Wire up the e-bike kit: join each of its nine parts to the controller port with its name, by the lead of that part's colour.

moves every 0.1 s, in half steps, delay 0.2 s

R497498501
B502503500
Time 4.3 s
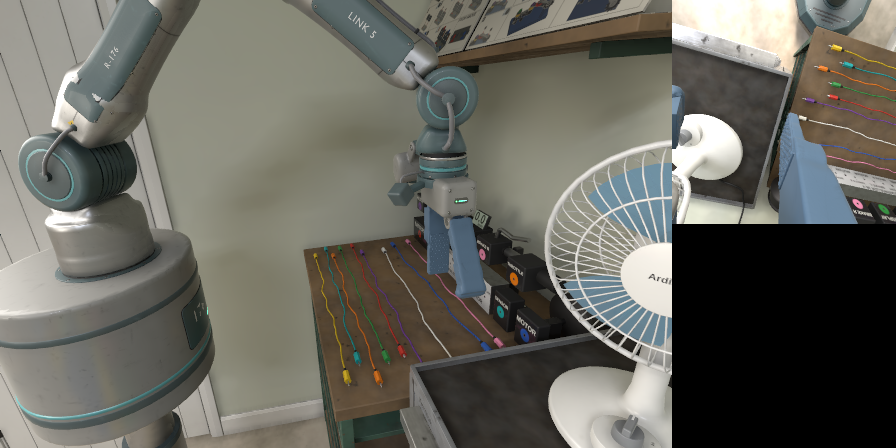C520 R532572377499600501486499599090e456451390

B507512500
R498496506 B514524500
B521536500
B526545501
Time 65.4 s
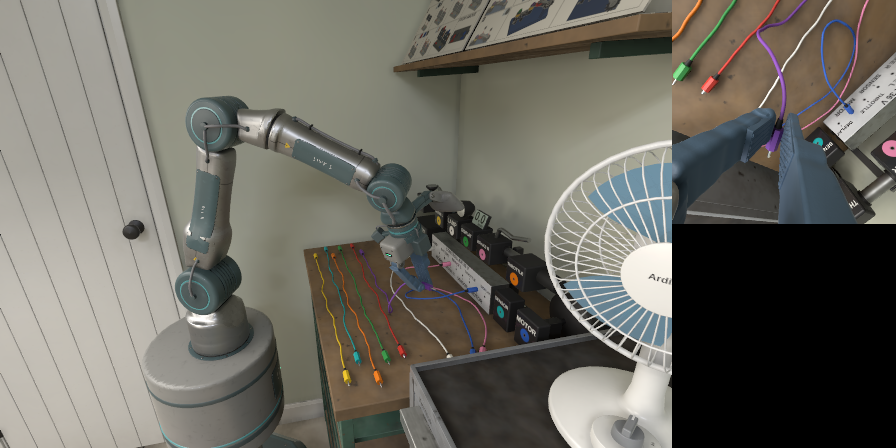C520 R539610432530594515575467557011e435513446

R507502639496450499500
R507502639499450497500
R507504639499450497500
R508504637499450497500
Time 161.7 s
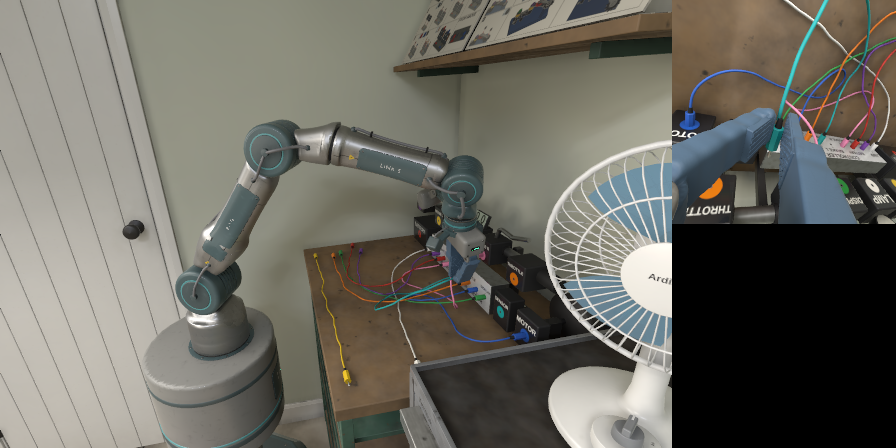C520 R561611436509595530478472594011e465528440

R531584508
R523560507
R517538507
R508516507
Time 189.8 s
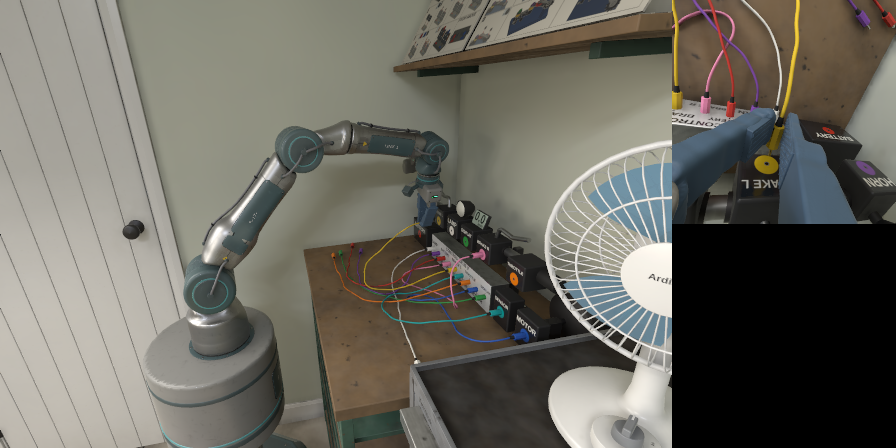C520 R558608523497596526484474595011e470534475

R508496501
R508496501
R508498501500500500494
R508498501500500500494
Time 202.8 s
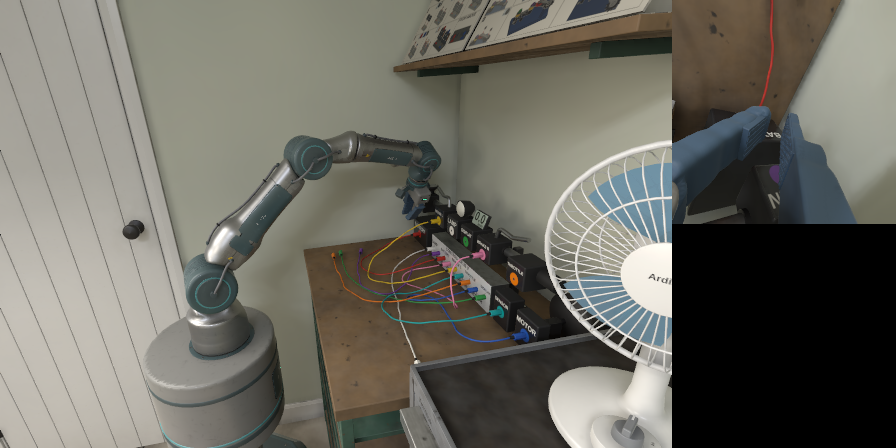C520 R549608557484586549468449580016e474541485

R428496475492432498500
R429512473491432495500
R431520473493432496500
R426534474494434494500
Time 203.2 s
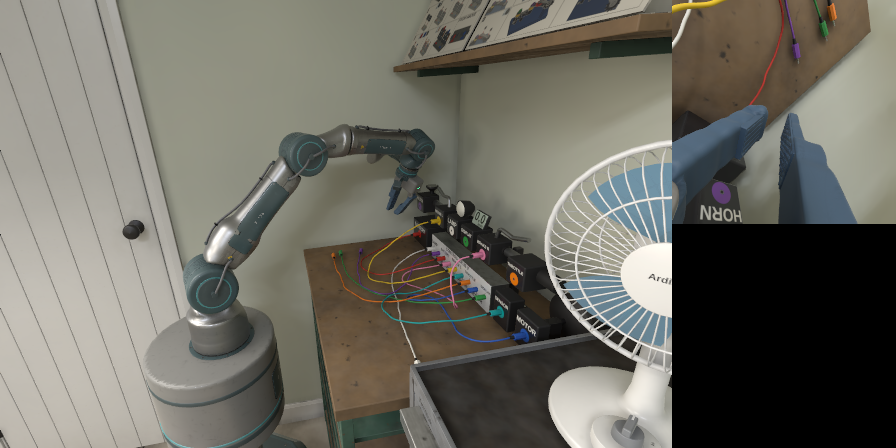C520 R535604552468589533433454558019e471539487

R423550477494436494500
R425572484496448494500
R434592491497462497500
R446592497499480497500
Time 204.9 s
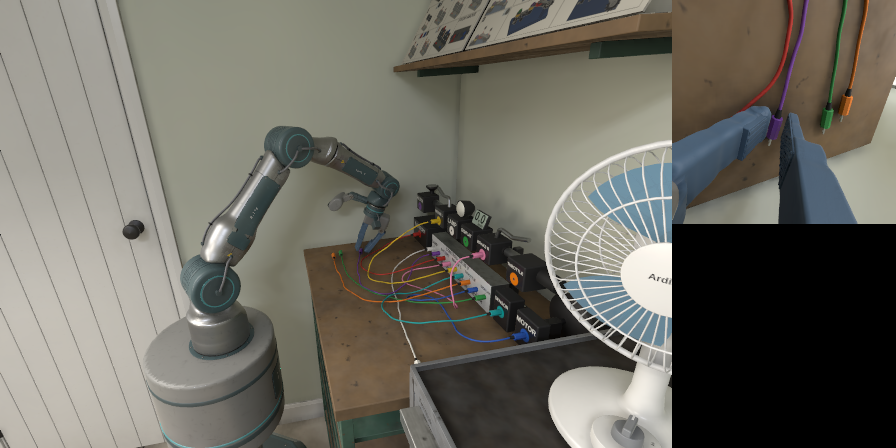C520 R506639548462592509409461516016e462535493

R496506499
hold
R496506499502500501493
hold
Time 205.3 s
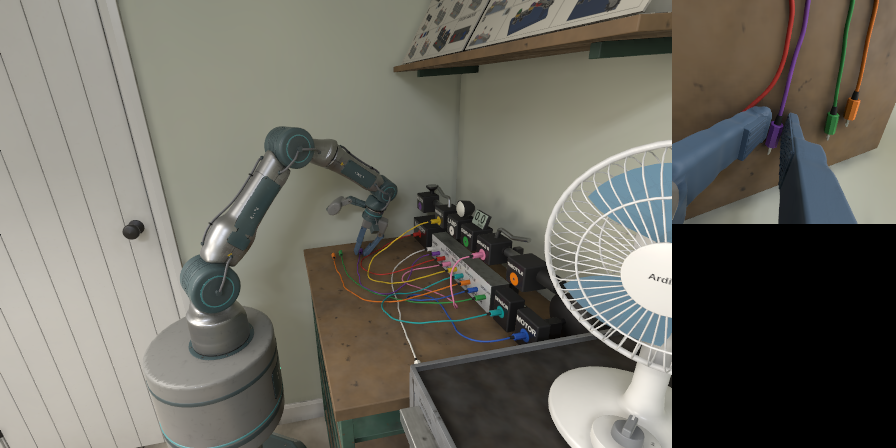C520 R505642548463593509409462517015e462535494

R496504499501500503500
R496502499
hold
hold
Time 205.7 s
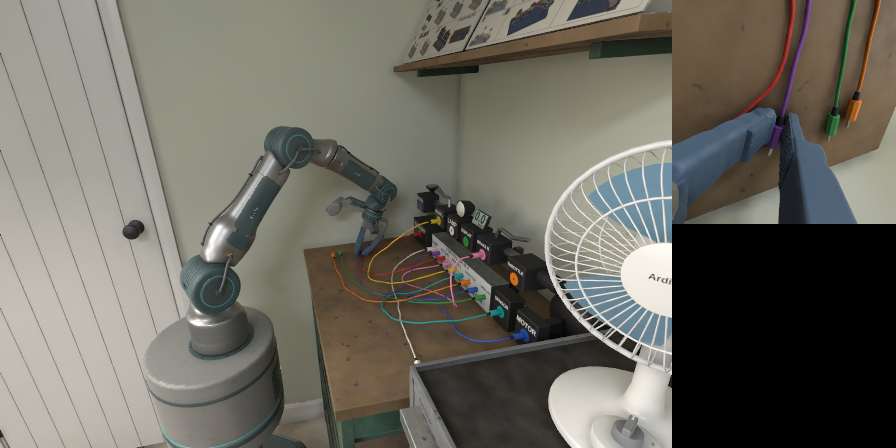C520 R505643548463593509409462517011e462535494

R496486499
R498464499500502500500
R502430501500506500500
R508404501501512503500
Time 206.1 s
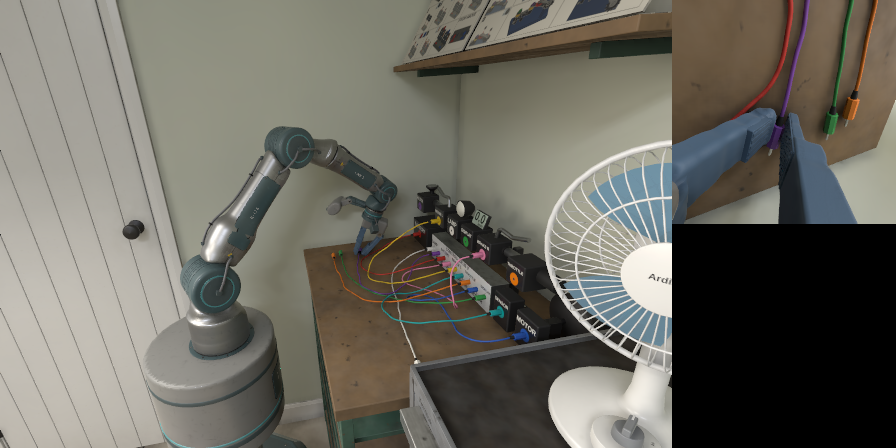C520 R505642548463592509409462517011e462535494

R514384502501518503500
R520376504501526504500
R532378510502536507500
R551392517504548508500
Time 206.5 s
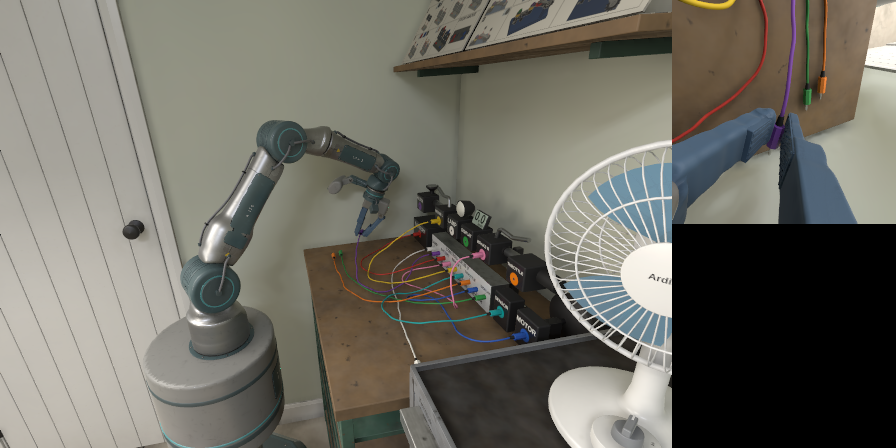C520 R507625549463592513411461524011e458530490

R568422524508558509500
R577452529509564511500
R585478530509566511500
R589492531510566508500
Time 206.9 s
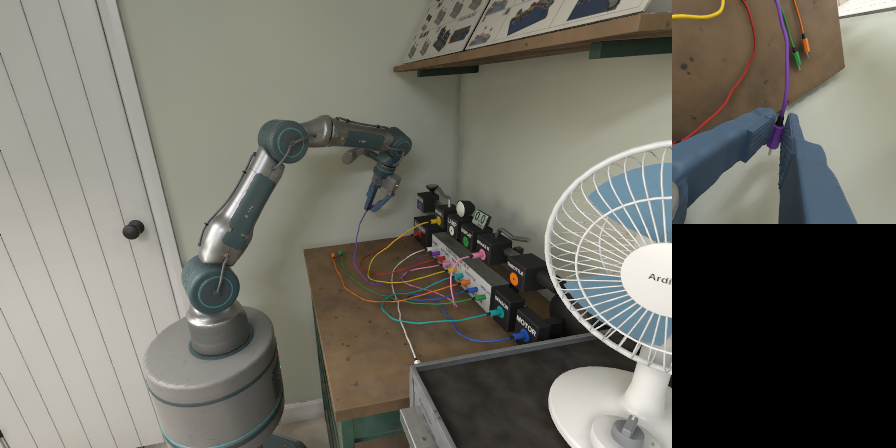C520 R519602554465589529429455554011e460530486

R588504528511564504500
R587510524510562503500
R580516520506556500500
R569522514503548499500
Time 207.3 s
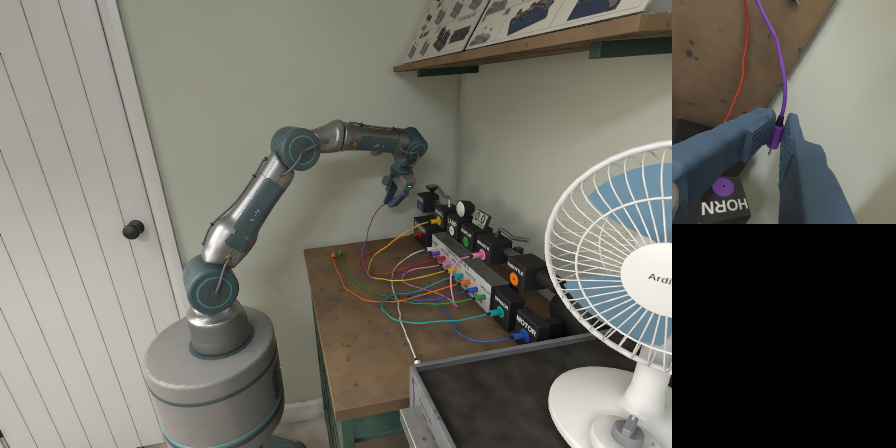C520 R537601560478585548463447577011e467535485

R548526507501530498500
R529526501501514498500
R513516500
hold
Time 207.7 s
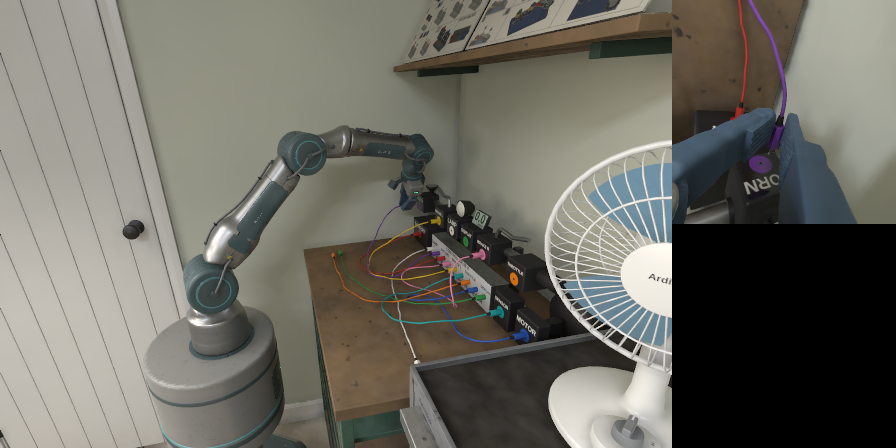C520 R550606563492584553487446583011e471538486

hold
R499496497501500498500
hold
hold
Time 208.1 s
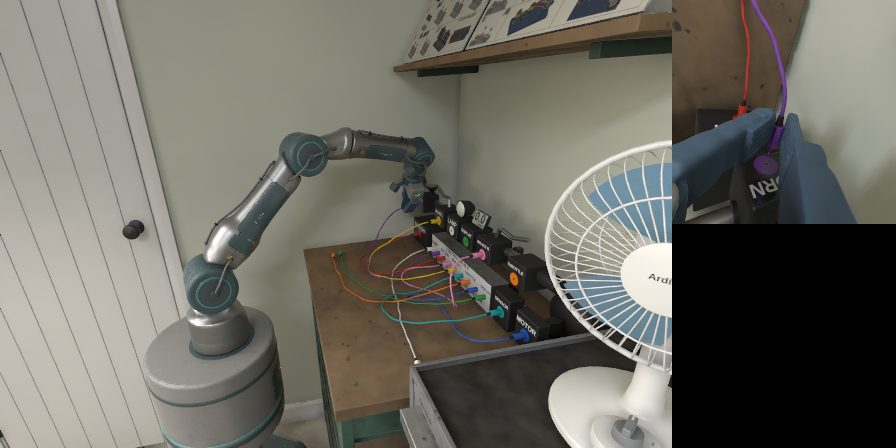C520 R551607563493584553487446583011e472539486

R503496497
R507496498500498500500
R509496499
R509496499
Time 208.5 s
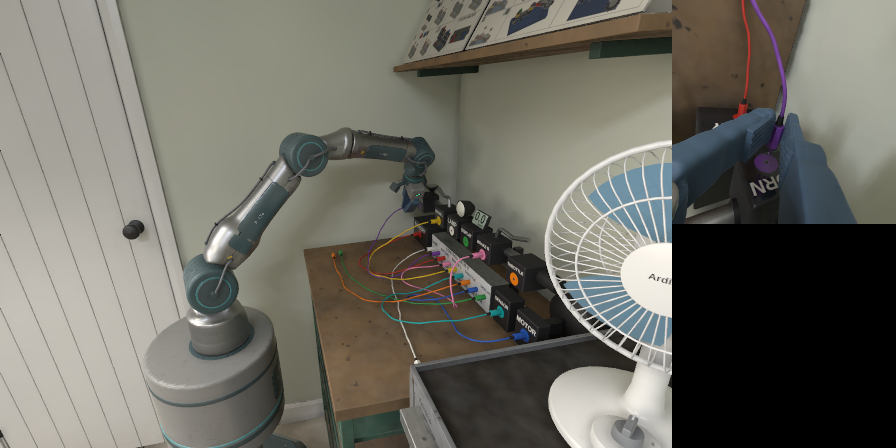C520 R552607563493584553487446583011e472539486

R509496499
R507498498500500500495
R506498500
R508496501
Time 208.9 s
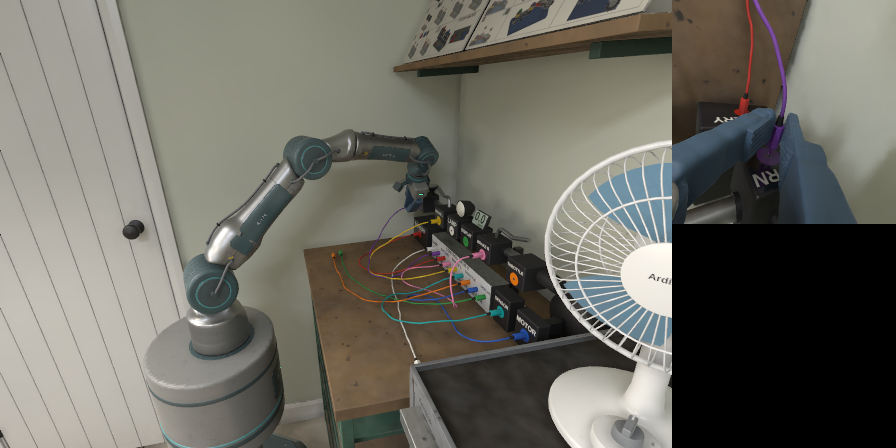C520 R554607563492584553486446583011e474541487

R511496499
R513496500
R513496500
R513496500
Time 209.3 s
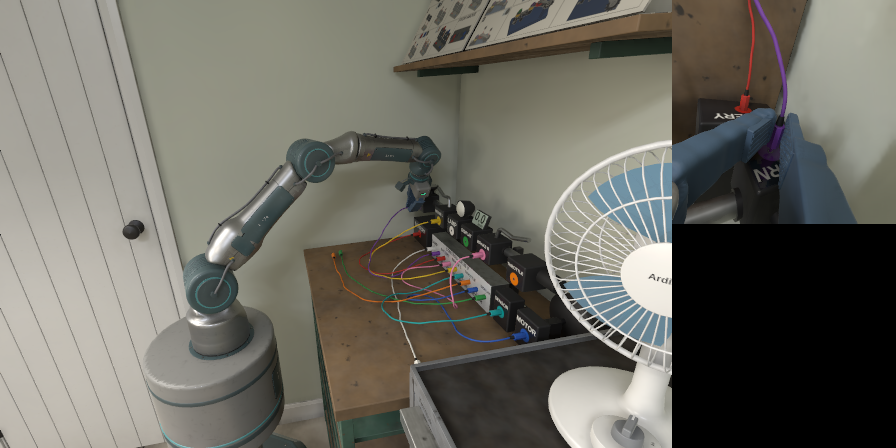C520 R556607564492584553486446583010e476543488

R516496501
R519496500
R515496501
hold
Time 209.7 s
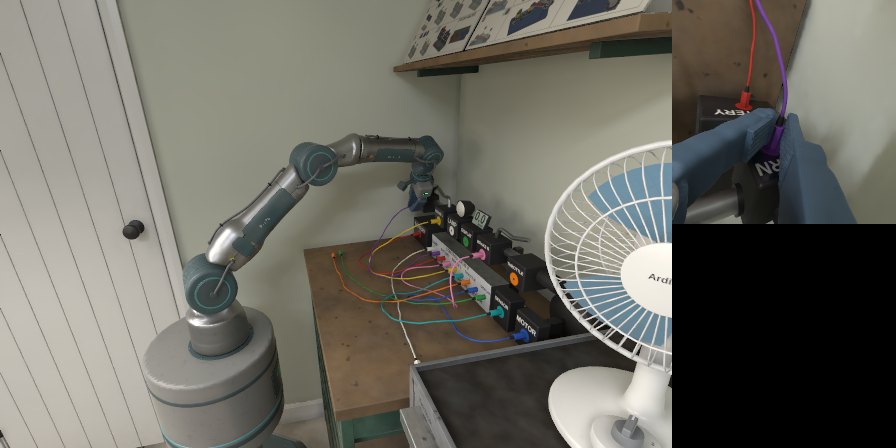C520 R558607564491584553487447583010e478546488

hold
R504496499
R501496498500500500510
R499496497500500500505
hold
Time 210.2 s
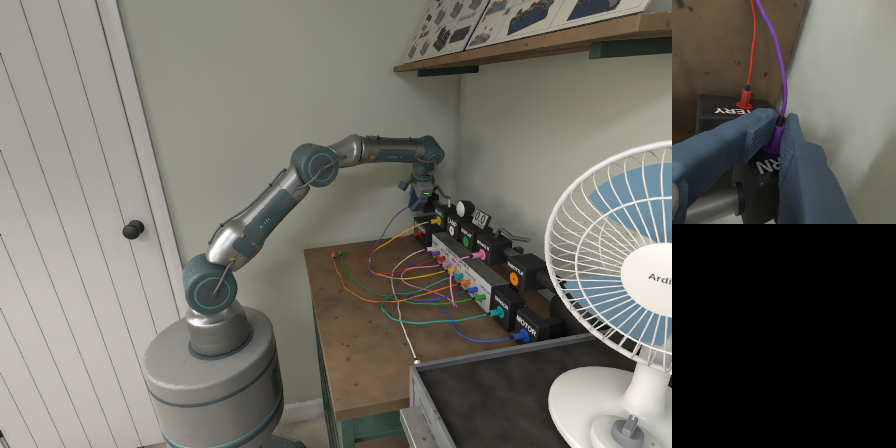C520 R558607564491584553486446583010e478547488

hold
hold
hold
hold
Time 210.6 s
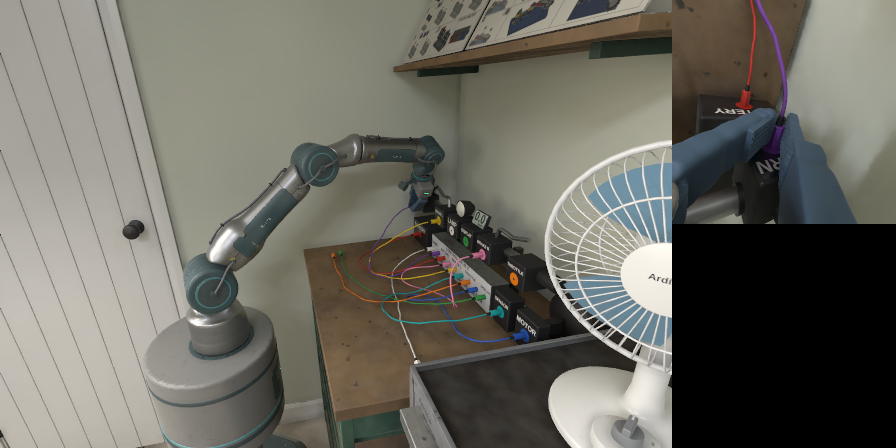C520 R558607564491584553487446583010e478546488

hold
hold
R499496497
R499492497
R499482491
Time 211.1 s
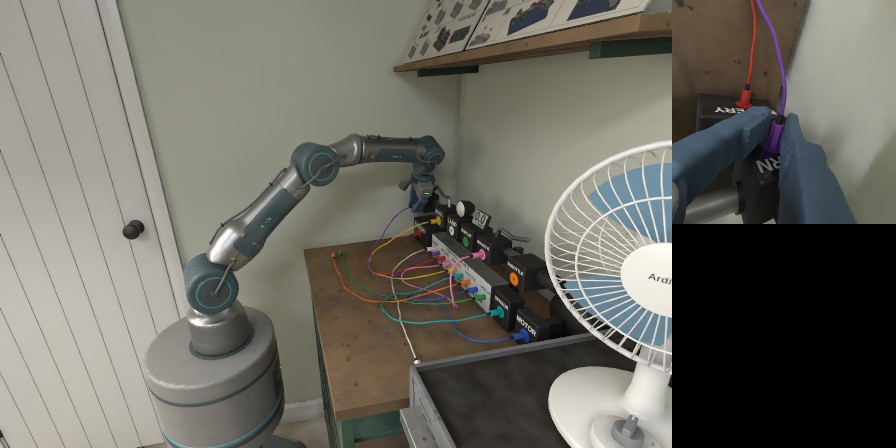C520 R558607564491584553486446583015e478546488

R495468482501498498500
R481450467500492494500
R463442459497482489500
R436458458496470480500
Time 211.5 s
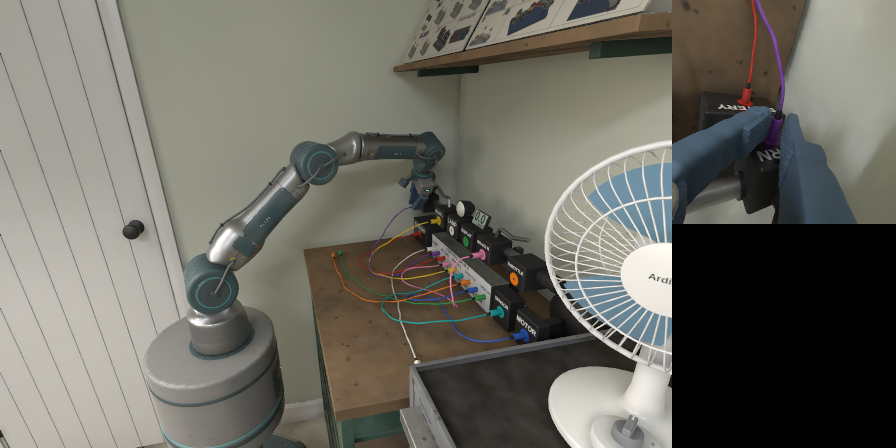C520 R558604563491584553486446583015e478545487

R416488462496462473484
R402514458499458470500
R400528451501456471500
R400536446505456472500
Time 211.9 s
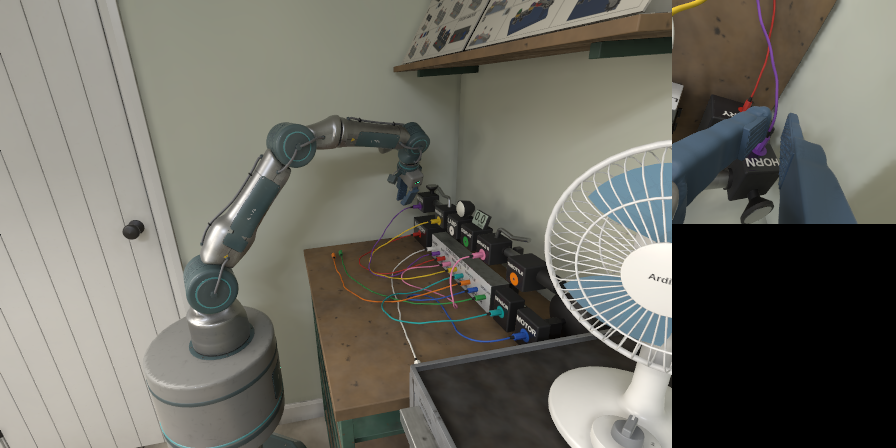C520 R544597554494587550459452578015e465532482

R398540446507454473500
R396544443511454472500
R396546445515454473500
R395550449518452476500
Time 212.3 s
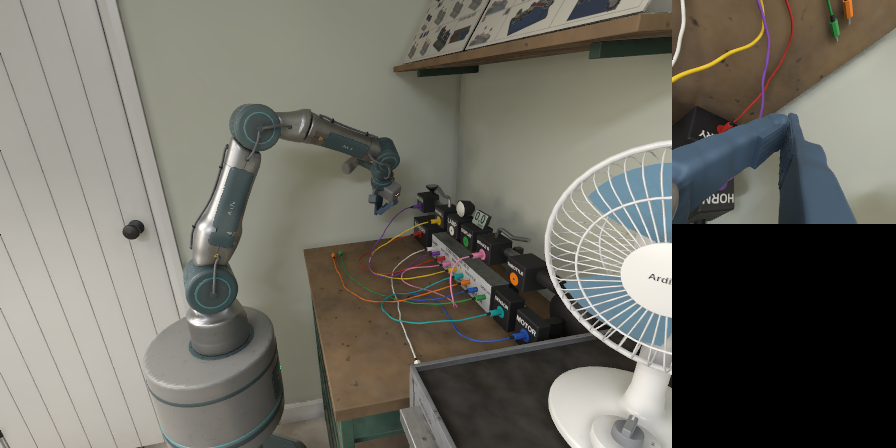C520 R526604545497585552430461560000e446519472

R396556458519452479500
R403568481518458483500
R416578506514464488500
R444578530509476492500
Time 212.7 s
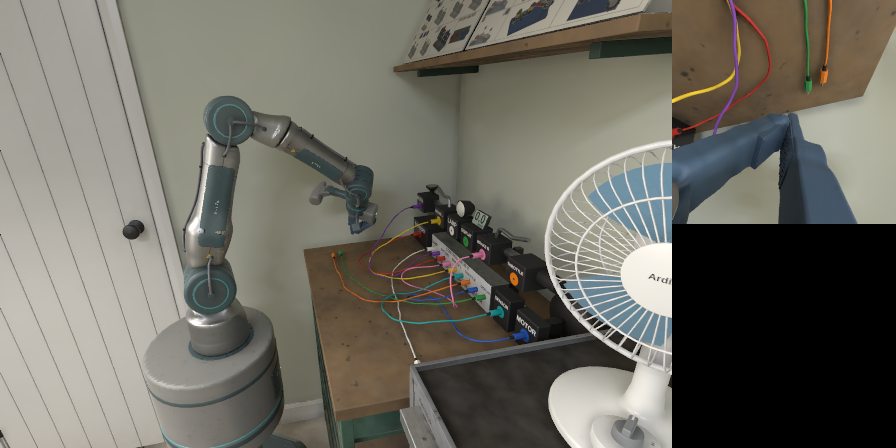C520 R501617534493578563407472524000e434513465

R469566543505490497500
R483546539
R489528526
R496512511
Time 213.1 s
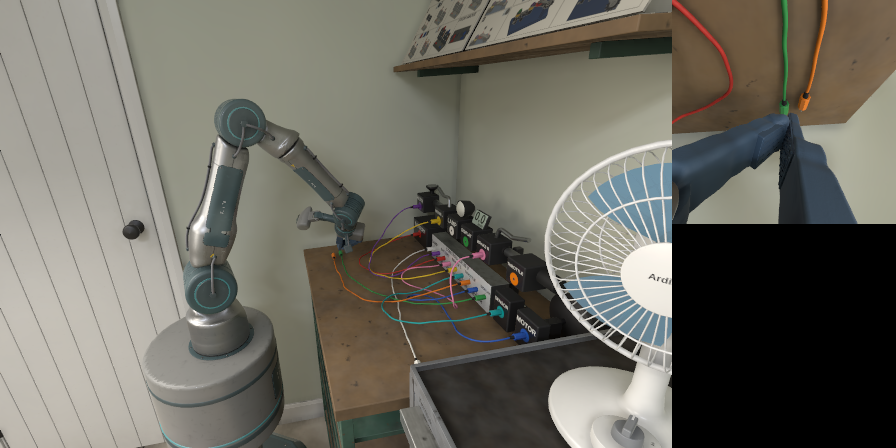C520 R491632540488574566404475510000e439515469

hold
hold
hold
R496508499500498500500
R498520499
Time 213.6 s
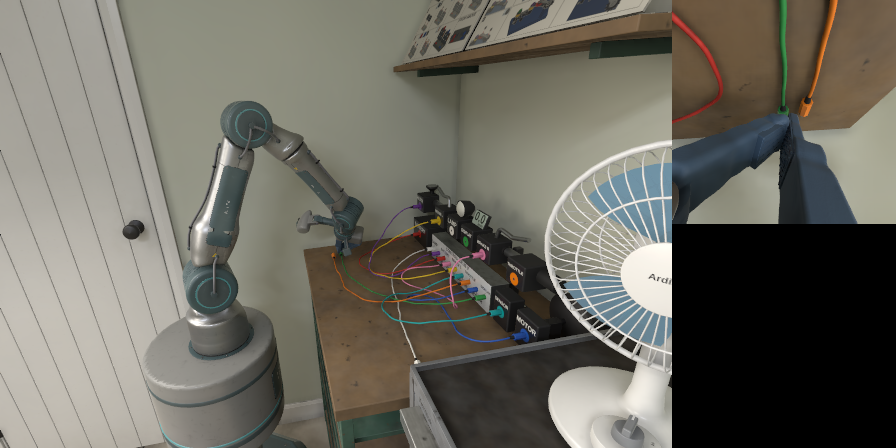C520 R491635543488574566404475510000e442517471

R511524499
R523518499
R527510500
R523500501
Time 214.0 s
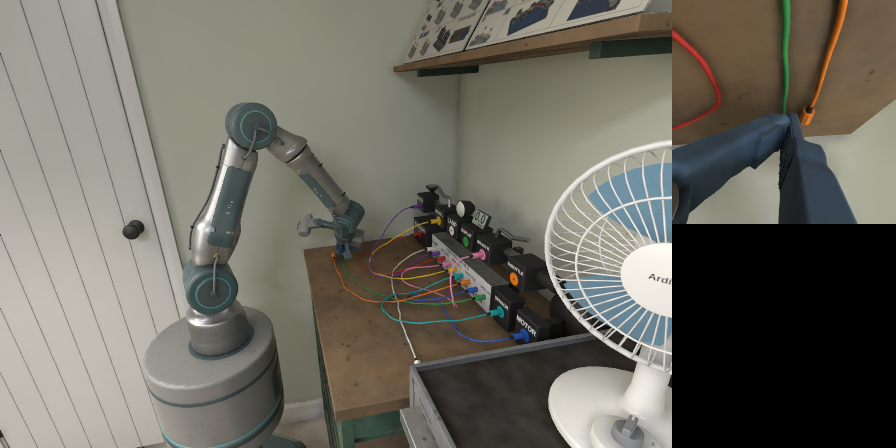C520 R491639543487574566404475509000e445518473

R515482501
R503466499496498501500
R493458502479490506500
R492466506461480510519
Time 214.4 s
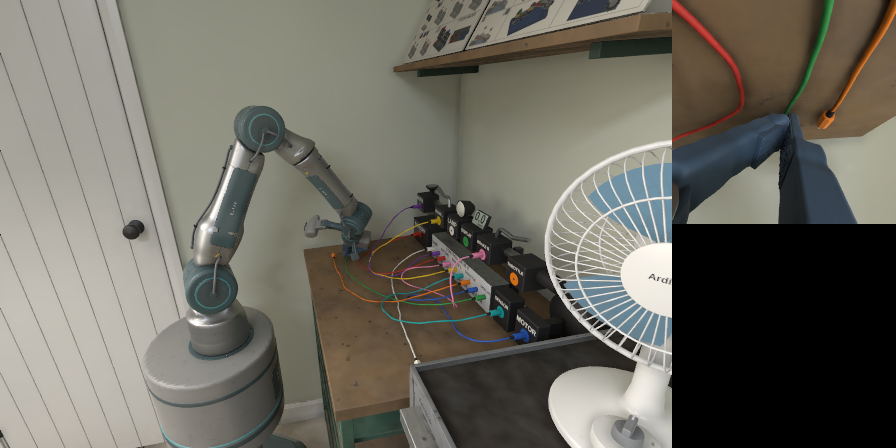C520 R496639543487574566404475509000e448520474

R495482509447474514500
R498494508441470514500
R499500504444470511500
R497504501453474508500
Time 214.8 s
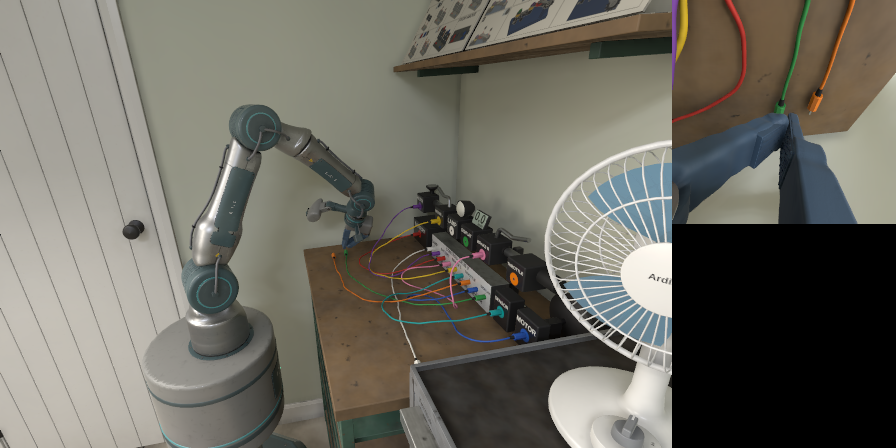C520 R495633544474586544405469504005e447520477

R498504499467480506500
R498502499478488503500
R498498499489494503500
hold
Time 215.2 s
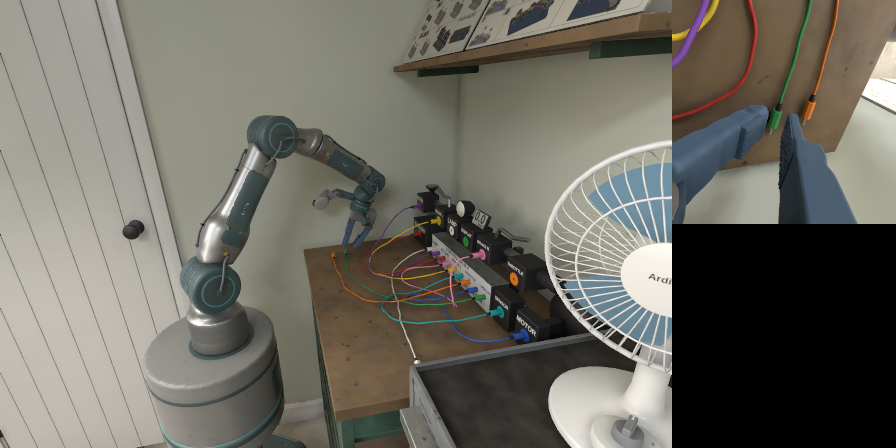C520 R495633546463592510407463498019e453528490

hold
R497498497
R497500497
R494506498
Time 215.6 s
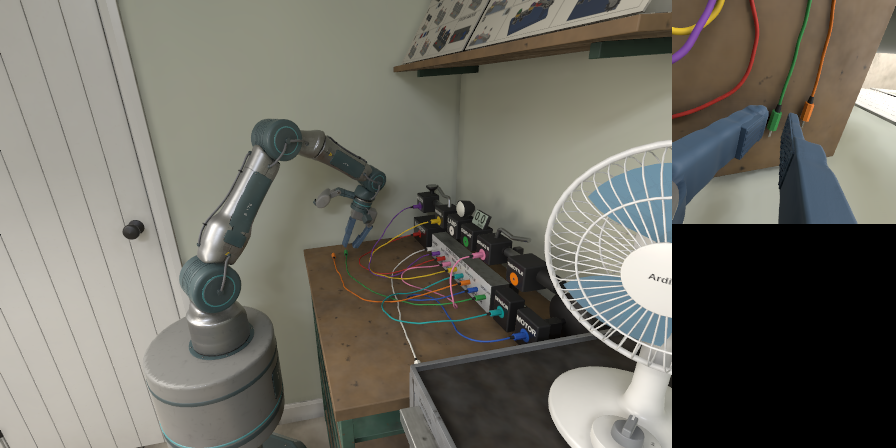C520 R495634546461592501408461497019e455529492

R492516499500502500500
R487526500500504500500
R487532500501506498500
R488528498
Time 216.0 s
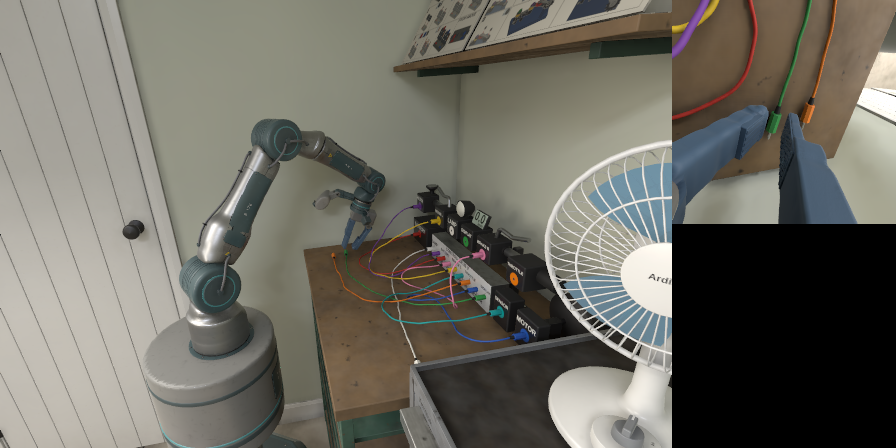C520 R494635546461592501408461497019e455529493

R490520499500502500495
R492514499502502501500
R496512499
R497504497
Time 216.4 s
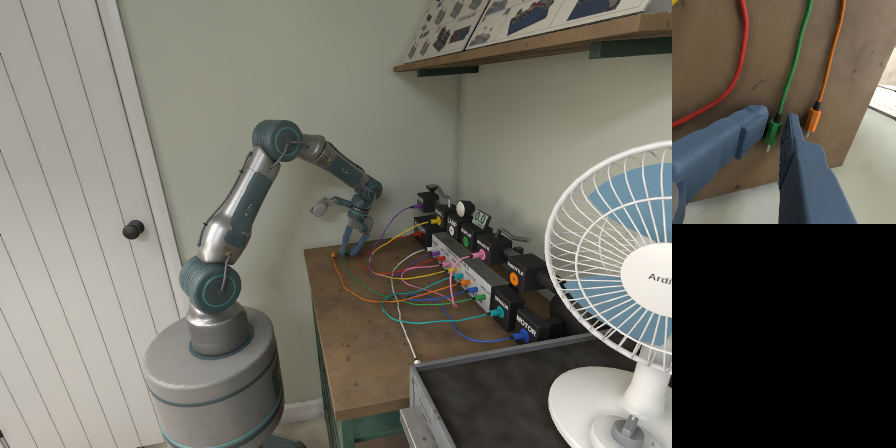C520 R492641546462592502408462500019e455530494

hold
R497504497499500502495
hold
hold
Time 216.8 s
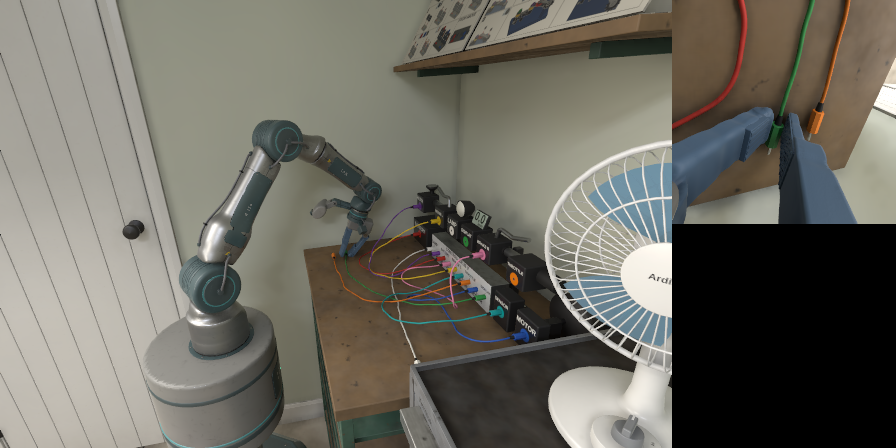C520 R492643546462593503407462500013e455530494

hold
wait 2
R497486497
R497468497
R502434492501506498500
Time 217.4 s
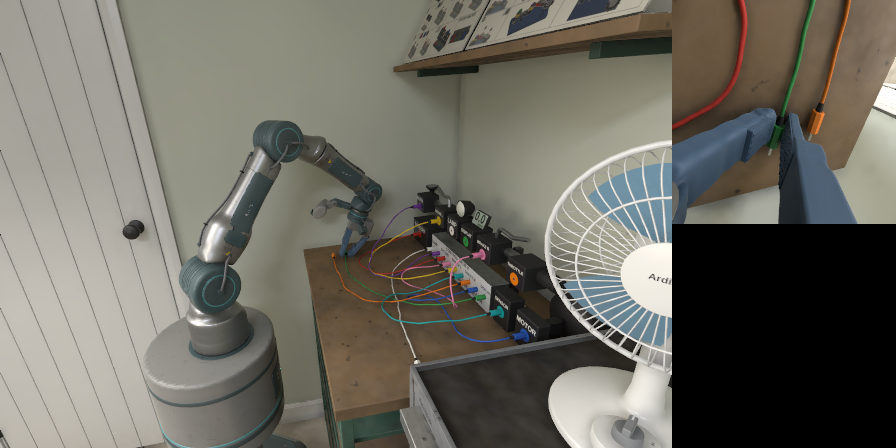C520 R492643546462592503408462500011e456530494

R511410487501512498500
R520390477501520498500
R528384473499526497500
R538386462499532497500
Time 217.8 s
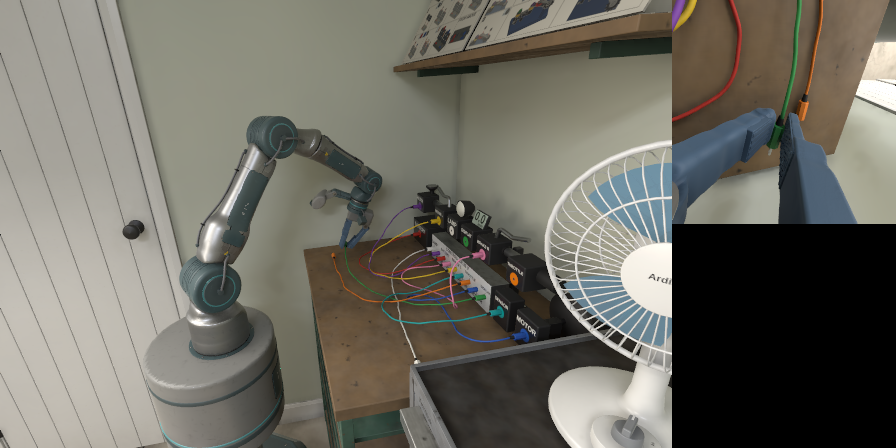C520 R493631545463593505407462504011e452526489

R546398450499538497500
R560420431499544497500
R573442418499548496500
R580468408499550496500
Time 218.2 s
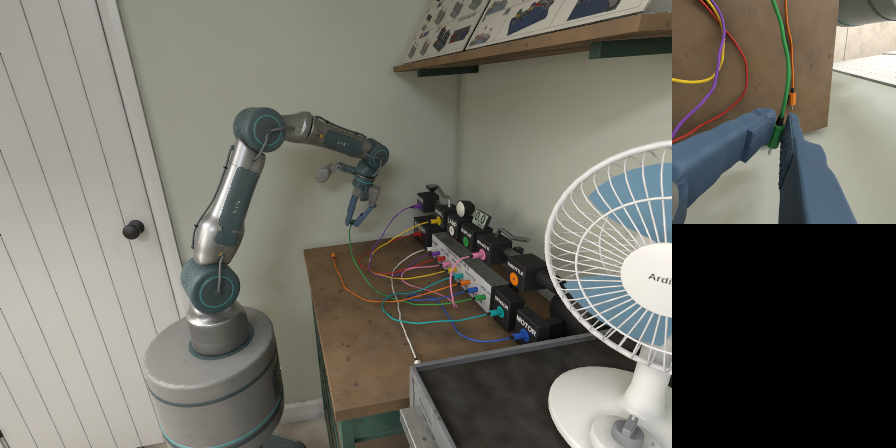C520 R501609538466593512410464525011e447521480

R581484404497550497500
R581494404497550497500
R582498403496550494500
R580500402496552494500
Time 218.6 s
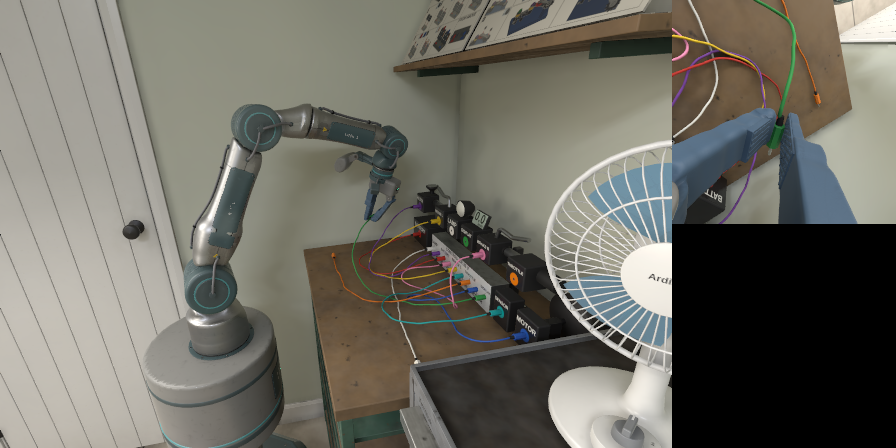C520 R517601520474594522424466556011e448519470

R582500403495552496500
R584500403495550496500
R586500404495548496500
R587504413495546496500
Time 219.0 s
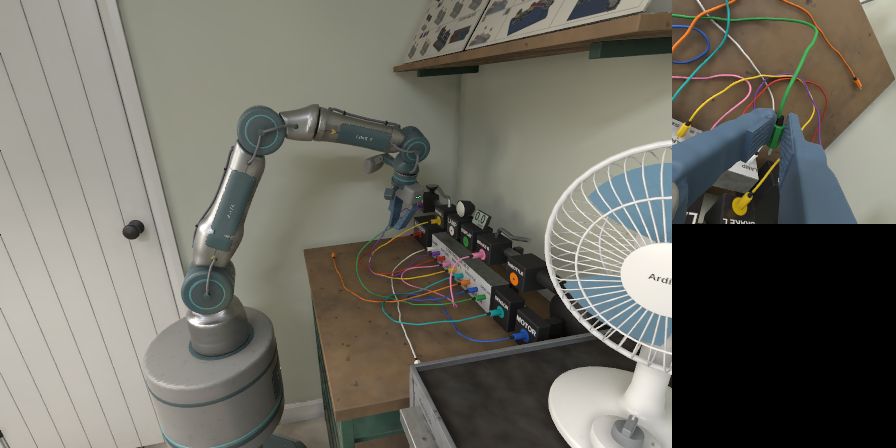C520 R534600500486595527450469581011e452520463

R589510426494542498500
R585520458496526499500
R575528489499512497500
R551530506
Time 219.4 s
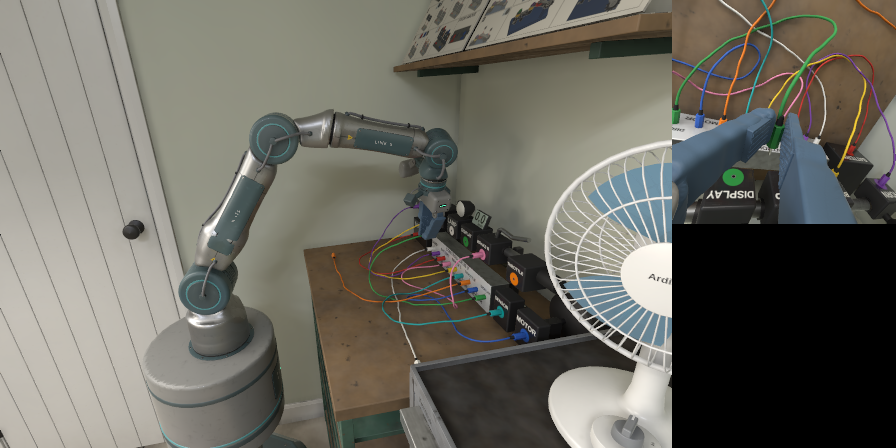C520 R553601481496596527479472594011e462525458

R529524507
R511512506
hold
hold
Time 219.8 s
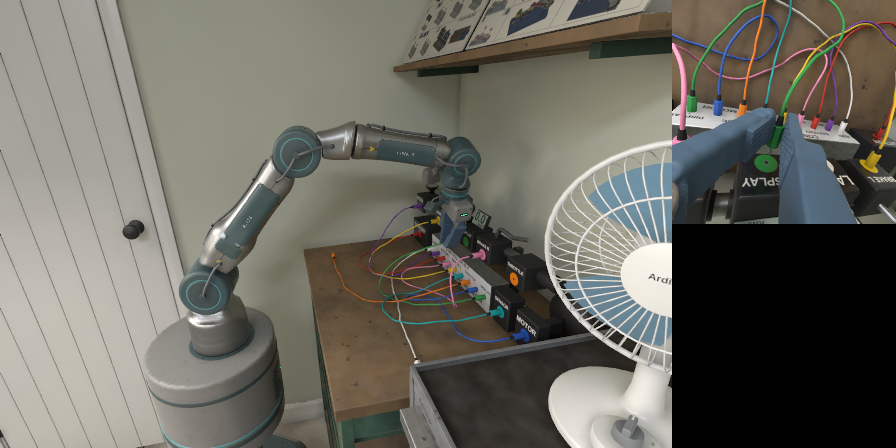C520 R565607480497596527485473595011e472533457

R497498501
hold
hold
R497498501
R497500503
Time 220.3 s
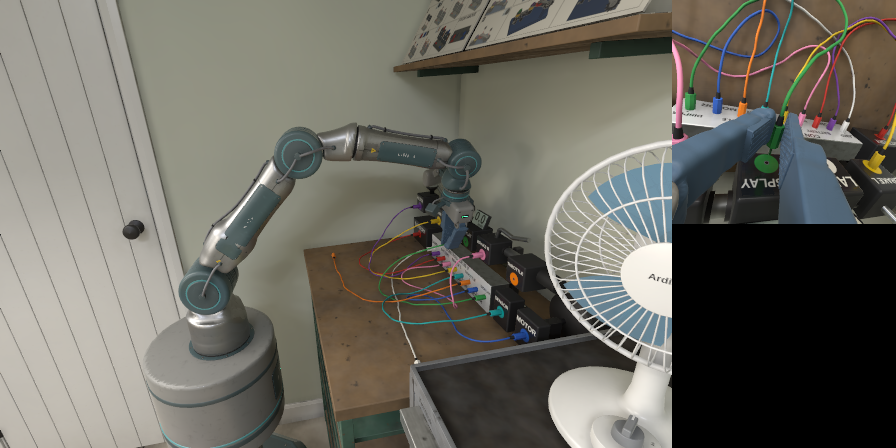C520 R566608480498596527484473595011e473533458

hold
hold
hold
R501494498
R505494497497498501500
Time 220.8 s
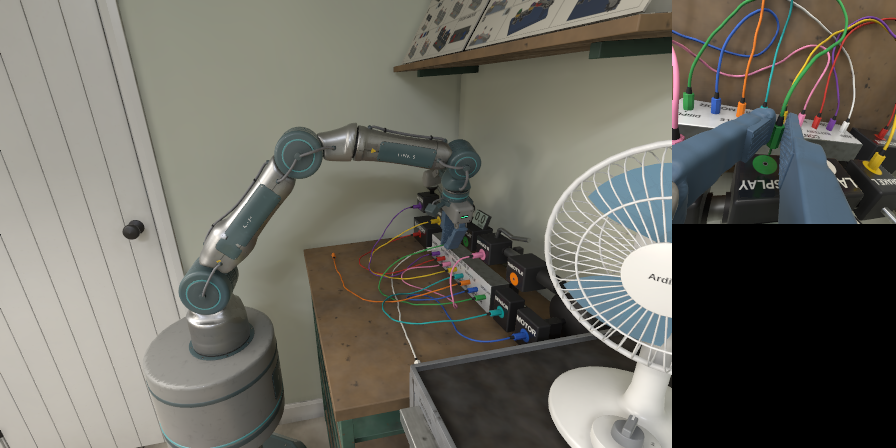C520 R566608481498596527484473595011e473533458

R509496499
R510498503
R508496502
R508496502500500500495
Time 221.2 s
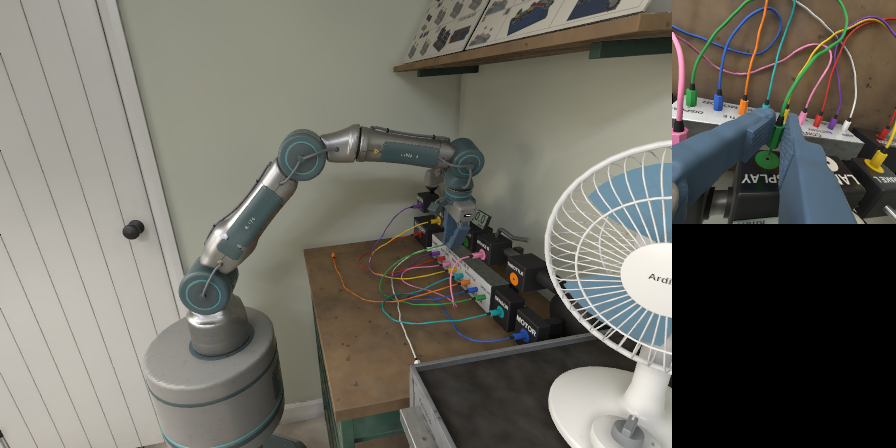C520 R567608480497597526483474595011e474534458

R508498501
R508498501
R508498502
R510498503
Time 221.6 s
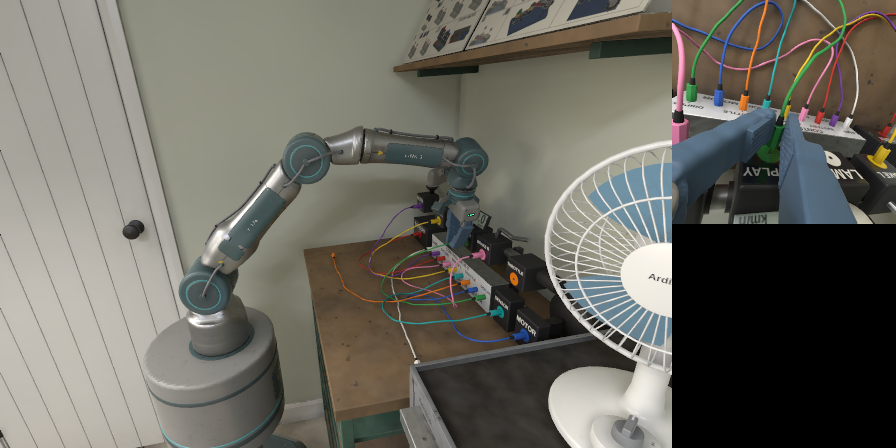C520 R569608481497597526483474595010e476536458

R514496502
R516496503
R516496503
R518496504
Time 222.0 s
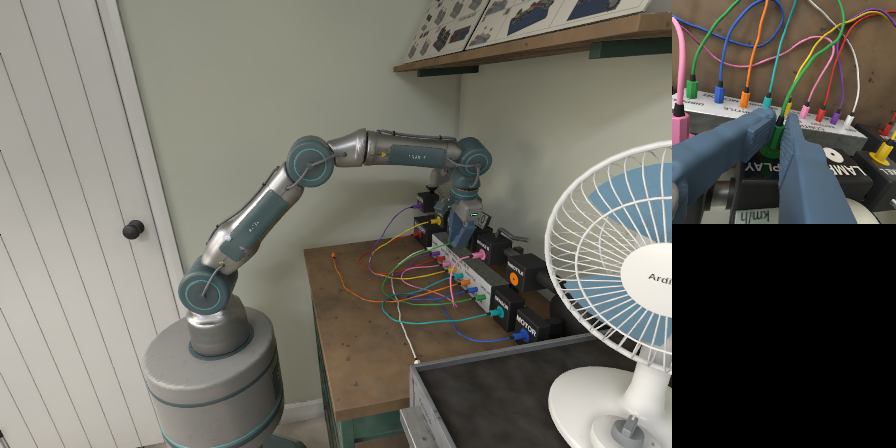C520 R571608481496597526484474595010e479538458

R518496504
R516498503
hold
R510498503501500496500
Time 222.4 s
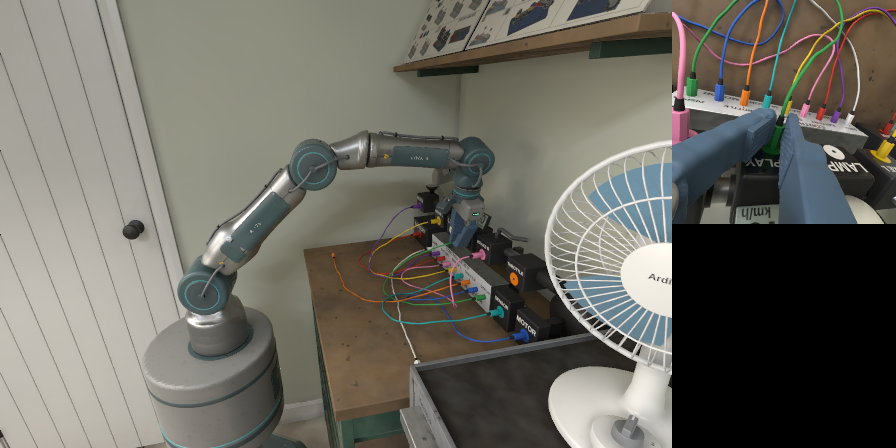C520 R572608481495597526484474595010e481541459

hold
R504496501501500498500
R500496500500500500510
R498496499500500500506
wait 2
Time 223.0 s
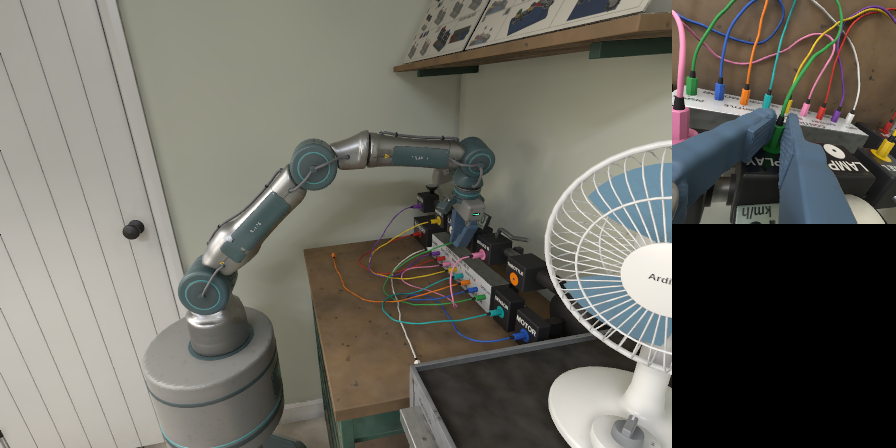C520 R572608481495596526484474595011e481540459

hold
R496498501
hold
hold
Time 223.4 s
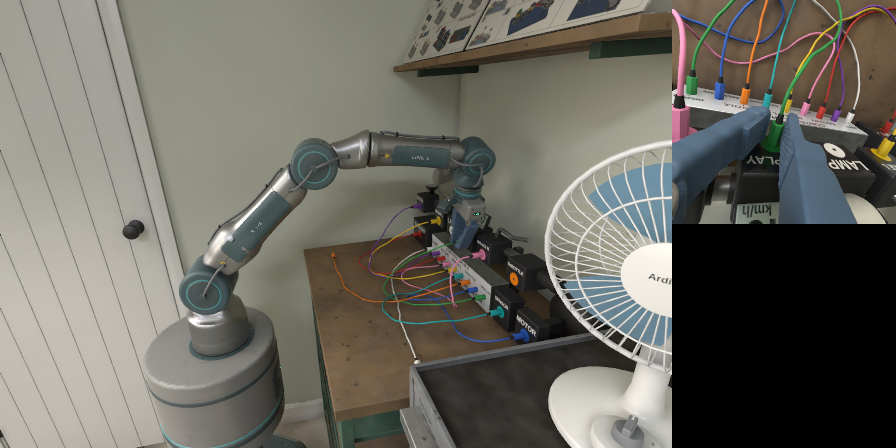C520 R572608481495596526484474595016e480540459

R497494503
R498480499
R496462494500498500500
R477444493500486500500
R453436502503472499500
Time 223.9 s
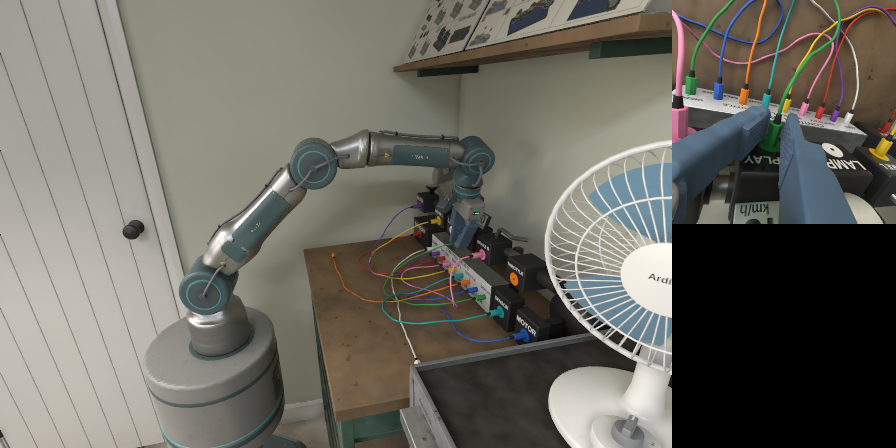C520 R572606482495596526484474595016e480540459

R424452526504454499500
R402480548504442501503
R396502569503440503500
R396512580503444503500
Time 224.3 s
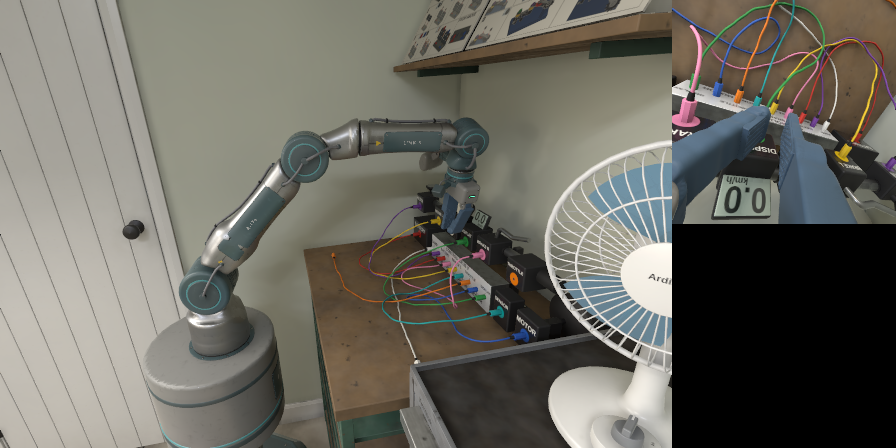C520 R566596481492596526470473592016e474534459

R401518586503446505500
R401520586503448505500
R403522586503450505500
R403522584504450506500
